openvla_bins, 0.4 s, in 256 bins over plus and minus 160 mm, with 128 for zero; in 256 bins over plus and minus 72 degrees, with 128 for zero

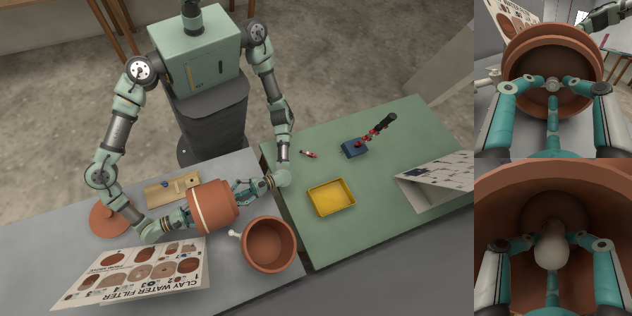R -124 202 898, 92 -35 17, 21 82 54, 46, tips 0 -32 146, 27 14 145, -26 14 146. L -18 163 919, -92 35 -17, -28 -91 -32, 35, tips 0 26 146, 22 -12 146, -22 -13 146. Base. Camera 1008, 3 -39 -92

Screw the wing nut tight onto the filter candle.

128 128 128 56 156 115 55 128 128 128 128 128 128 128 128 128 129 128 128 200 101 142 68 128 128 128 128 128 128 128 128 128 128 128 128
